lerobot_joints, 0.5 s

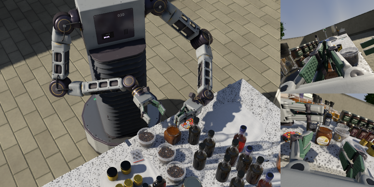R joints 22 21 -65 113 143 57 67, 548 81 77, 93 30 -23, 31 -95 0, 82. L joints 20 47 -36 90 -15 39 -115, 639 168 122, 50 -85 16, -86 -51 -2, 7. Torso joints 266. Camera 1561 -265 1419, -65 17 -74, 29 95 -4
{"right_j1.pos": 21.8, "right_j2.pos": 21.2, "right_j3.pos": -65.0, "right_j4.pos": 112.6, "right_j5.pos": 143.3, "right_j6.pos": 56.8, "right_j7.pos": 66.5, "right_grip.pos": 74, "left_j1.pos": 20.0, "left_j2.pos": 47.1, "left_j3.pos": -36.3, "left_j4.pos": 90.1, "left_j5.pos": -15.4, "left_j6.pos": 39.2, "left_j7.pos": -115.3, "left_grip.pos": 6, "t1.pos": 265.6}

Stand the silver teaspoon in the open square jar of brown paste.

{"right_j1.pos": 21.8, "right_j2.pos": 21.2, "right_j3.pos": -65.0, "right_j4.pos": 112.6, "right_j5.pos": 143.2, "right_j6.pos": 56.8, "right_j7.pos": 66.6, "right_grip.pos": 74, "left_j1.pos": 19.8, "left_j2.pos": 47.0, "left_j3.pos": -36.2, "left_j4.pos": 89.7, "left_j5.pos": -15.4, "left_j6.pos": 39.6, "left_j7.pos": -115.5, "left_grip.pos": 0, "t1.pos": 265.6}
